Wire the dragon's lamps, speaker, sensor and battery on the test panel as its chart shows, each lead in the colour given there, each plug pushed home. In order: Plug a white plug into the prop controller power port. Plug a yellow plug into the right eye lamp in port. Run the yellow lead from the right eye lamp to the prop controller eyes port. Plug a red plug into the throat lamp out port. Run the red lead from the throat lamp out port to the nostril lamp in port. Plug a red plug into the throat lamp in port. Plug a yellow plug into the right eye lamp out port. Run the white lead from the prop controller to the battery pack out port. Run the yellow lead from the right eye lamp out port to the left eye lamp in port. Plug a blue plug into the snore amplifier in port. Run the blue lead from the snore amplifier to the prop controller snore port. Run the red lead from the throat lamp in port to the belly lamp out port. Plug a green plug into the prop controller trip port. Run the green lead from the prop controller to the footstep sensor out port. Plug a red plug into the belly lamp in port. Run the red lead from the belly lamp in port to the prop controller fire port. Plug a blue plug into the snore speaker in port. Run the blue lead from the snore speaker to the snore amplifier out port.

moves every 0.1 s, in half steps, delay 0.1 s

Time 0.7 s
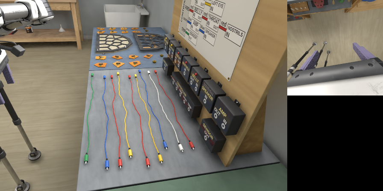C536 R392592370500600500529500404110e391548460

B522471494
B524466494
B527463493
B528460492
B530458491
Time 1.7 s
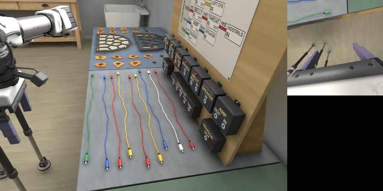C536 R422592336500600500524500403110e428548423

B532456491
B531458491
B529460492
B527463493
B524466493
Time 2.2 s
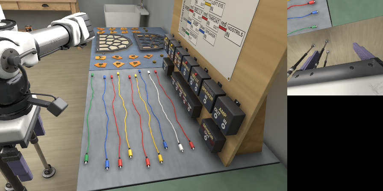C536 R442592312500600500521500402110e448548401

B522469494
B519474495
B516479496
B512484497
B508488498
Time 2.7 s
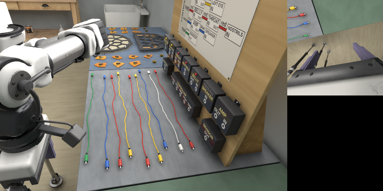C536 R454592297500600500519501402110e462548386

hold
hold
hold
hold
hold
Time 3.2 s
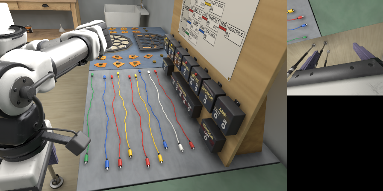C536 R456592294500600500519500402110e464548383

hold
hold
hold
R500502500498498501500
R496502500498494504500
R491504501496490509500e503500512
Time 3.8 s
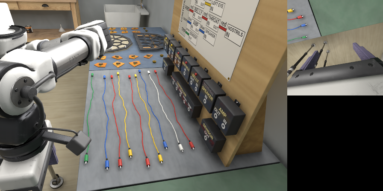C536 R456592294499600500520500402110e464548383

R487506501493484516500e504500518
R482506502489478521500e508502528
R477506500488470526500e509504534
R472502501488462533500e510504539
R469498500487456541500e510506548
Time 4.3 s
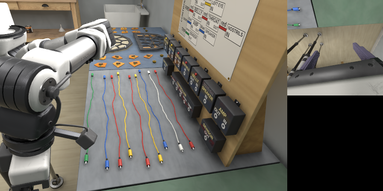C536 R451594294483598490539498408110e466548389

R467490499487450548500e511508556
R467482497487442555500e510508562
R472470496489434563500e508510570
R480456494493428570500e504510575
R491444494496422578500e501510579
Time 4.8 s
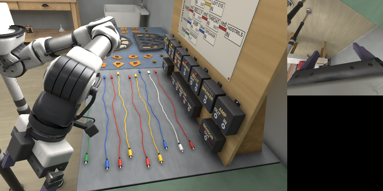C536 R443589294452580464576518438110e468550403

R507432493499416587500e498512585
R528424497501412598500e493512591
R552420501504412606500e487514594
R579422510506410613500e481514596
R605428522507410622500e475512597
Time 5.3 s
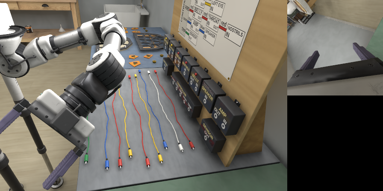C536 R450571293446536424559581497110e467552425

R629442538505410631500
R647462560504410636500
R659488583500412641500
R662518607494412644500
R652550630490412644500
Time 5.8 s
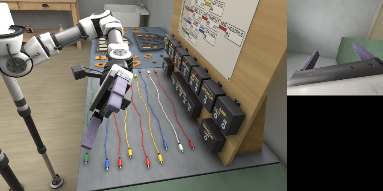C536 R485561307500505400441581504110e458555449

R632582651486410642500
R606606670482408640500
R578620685481406629500e425516581
R551616698482408609500e418510573
R535596706489412582500e415514568
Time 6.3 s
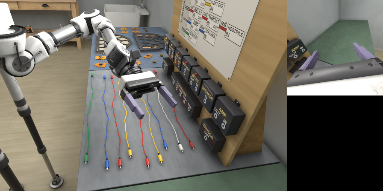C536 R514585349558532425428477434110e442559472

R525566712500418554500e414520562
R517540715509424534500e415518552
R506524712516428526500e418508543
R491516703518432522500e426496532
R476510691521436522500e434480522
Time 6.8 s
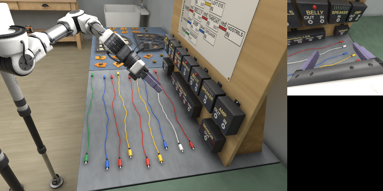C536 R518599402575561475500462408110e419564487

R464506675521438522500
R453498658521442522500
R446492638520446521500
R443486622519452519500
R444484604518458517500
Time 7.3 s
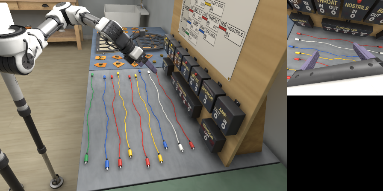C536 R506600443562575523552482417110e404557491

R447484586516462514500
R454482570513468511500
R462482554512476509500
R470486539510482508500
R480492524506488506500
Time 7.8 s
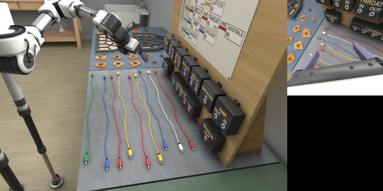C536 R494596462544577547575497434110e397549490

R489496513504492502500
hold
hold
R506500510500496500491e506508501
R510504524500490500460e514518503
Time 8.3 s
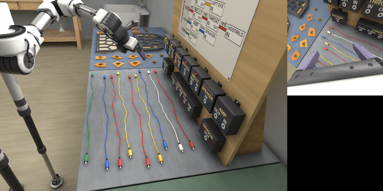C536 R492596465540576550578500438110e396547490

R520514544500478500460
R528526560500470500460
R531536570500466500460
R532542572500464500460
R532544572500462500460e548522494
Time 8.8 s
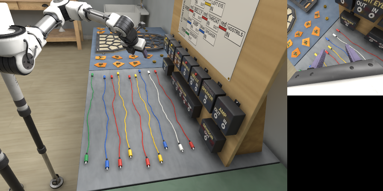C536 R498602478527577558590500457057e403552490

R532548572500462500472e549520491
R531550570502462499500
R530552568502462499500
R531556566500464500500
R529558562500464500500
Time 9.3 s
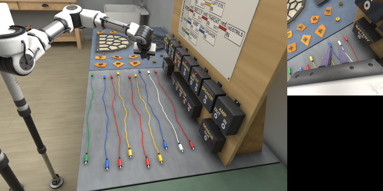C536 R506614496506577564599501490022e416559488

R525560555502466499500
R521558546501468497500e550538481
R514546531501476497500
R508530516500486500500
R504516507500494500500
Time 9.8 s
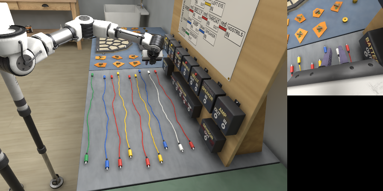C536 R511628508489577563599500516022e428569484

R501506502
hold
hold
R502516499
R503534498
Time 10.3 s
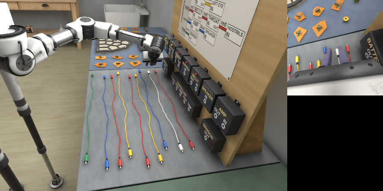C536 R512629509488577563598500518022e430571483

R502554496500498500500
R502558496e511530495
R502548496e507520496
R501528497
R499512498
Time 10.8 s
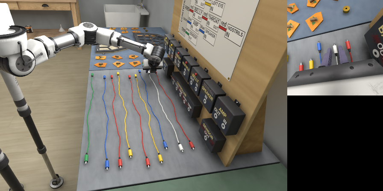C536 R512641508488577563598500519022e431577482

hold
hold
R501500502500500500478
hold
R500500500
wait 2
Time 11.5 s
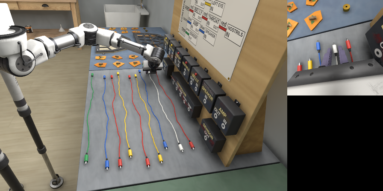C536 R512642508488577563598500519015e432578482

hold
hold
hold
R500490500
R499482498500502500500
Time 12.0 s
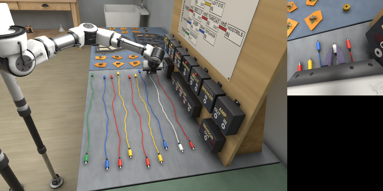C536 R512642508488577563598500519011e432578482

R502472492500510500500
R504470483500520500500
R507472472500530500500
R509480464500536500500e475474513
R511486460500538500500
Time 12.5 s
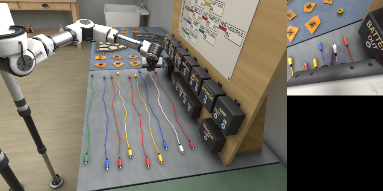C536 R513635503498577564600500503011e428574484

R512490458500538500500
R512492458500538500500
R513494457500538500500
R512496458498538501500e479486508
R513496457500538500500e481486507
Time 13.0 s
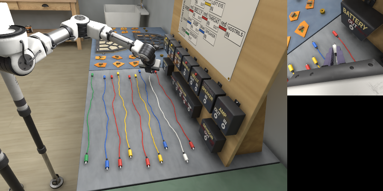C536 R516633492520576561595500469011e422570487

R513494459500538500500e481490507
R514496458500540500500e481494507
R514496458500540500500e481496507
R513498457500538500500e481494507
R513498457500538500500e483494506
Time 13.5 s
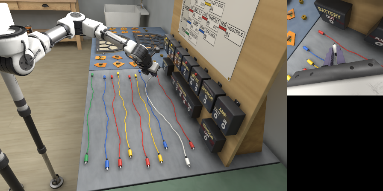C536 R519632482539576551579500439011e417567489

R514498458500538500500e483496506
R515498460498538501500e483498506
R517498459498538501500e489502505
R518498461500538500500e489500505
R520498460499538498500e490500504
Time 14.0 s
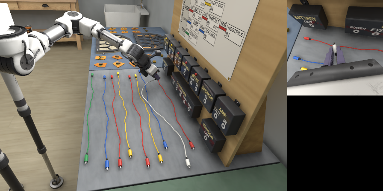C536 R523631471554577535554500416011e413566490

R521500461500540500500e492498502
R525500464500538500500
R530502472500534500500
R535502481499528498500
R531502493500518500500
